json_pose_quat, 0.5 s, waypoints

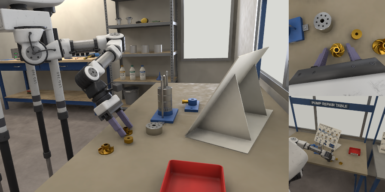R 722 31 16, 54 20 -82, 35 -94 0, 58. Base. Camera 1200 -474 322, -59 76 -26, 80 60 -5
{"arm": {"position": [0.722, 0.031, 0.016], "rotation": [0.053, -0.938, -0.171, -0.298], "gripper": 0.058}, "base": [0.000, 0.000, 0.000]}

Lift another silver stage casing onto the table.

{"arm": {"position": [0.722, 0.045, 0.088], "gripper": 0.066}}
